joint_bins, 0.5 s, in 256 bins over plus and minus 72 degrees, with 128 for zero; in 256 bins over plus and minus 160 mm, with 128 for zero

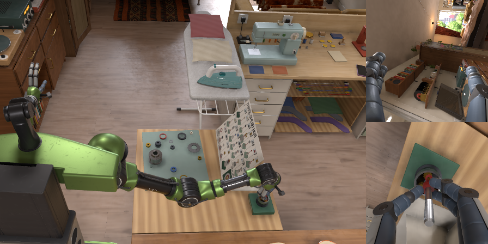R joints 78 48 60 16 -71 156, 253 -911 846, -1 -1 -100, -58 81 -1, 10, tips 0 -14 145, 12 12 147, -12 13 146. L joints 0 18 138 0 -87 0, 643 220 1176, 95 0 32, 32 0 -95, 126, tips 0 75 145, 12 -74 147, -12 -74 147. Torso joints 476. Base. Camera -622 -440 2203, 70 -3 -71, 3 -100 7

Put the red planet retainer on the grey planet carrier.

129 130 124 138 125 111 0 128 128 128 128 128 128 128 128 128 128 128 128 128 128 128 255 128 128 128 128 128 128 128 128 128 128 128 128 128
